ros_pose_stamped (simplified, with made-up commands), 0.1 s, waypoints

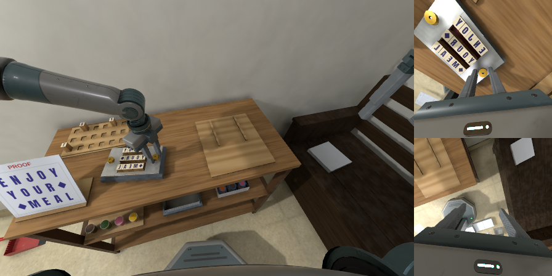R 389 -472 333, 0 0 -100, -29 -96 0, 100. L 500 183 57, 0 0 -100, 84 -54 0, 34. Base. Camera 132 -6 587, 65 -4 -76, -6 -100 0
right_pose: {position: {x: 0.3890, y: -0.4717, z: 0.3326}, orientation: {x: -0.989, y: 0.146, z: 0.002, w: 0.001}}
right_gripper: {position: 0.1004}
left_pose: {position: {x: 0.5005, y: 0.1834, z: 0.0566}, orientation: {x: 0.878, y: 0.479, z: 0.001, w: 0.001}}
left_gripper: {position: 0.0336}
base: {forward: 0.0000, left: 0.0000, turn_left: 0.000}

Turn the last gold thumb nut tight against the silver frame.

right_pose: {position: {x: 0.3891, y: -0.4719, z: 0.3328}, orientation: {x: -0.989, y: 0.146, z: 0.002, w: -0.002}}
left_pose: {position: {x: 0.5002, y: 0.1831, z: 0.0572}, orientation: {x: 0.753, y: 0.658, z: 0.001, w: 0.000}}
